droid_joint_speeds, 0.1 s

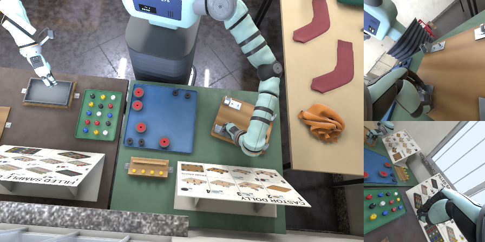R joints 47 104 -43 124 104 -35 13, 470 -299 219, 14 10 -98, 81 57 17, 0, tips 12 34 104, 18 42 105, 4 41 105. L joints 42 60 -33 68 146 -131 -77, 436 400 17, 0 -1 -100, 69 72 -1, 6, tips 14 -25 91, 15 -50 91, 6 -38 53. Torso joints 209. Base. Camera 794 206 1065, -33 -2 -94, -22 97 6

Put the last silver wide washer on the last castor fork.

[0.00, 0.00, 0.00, 0.00, 0.00, 0.00, 0.00, 1.00, 0.000, 0.000, 0.000, 0.000, 0.000, 0.000, 0.000, 0.000, 0.000, 0.00, 0.00, 0.00, 0.00, 0.00, 0.00, 0.00, 1.00, 0.002, 0.015, 0.007, 0.000, -0.010, 0.007, 0.000, 0.000, 0.000, 0.000, 0.000, 0.000, 0.00]
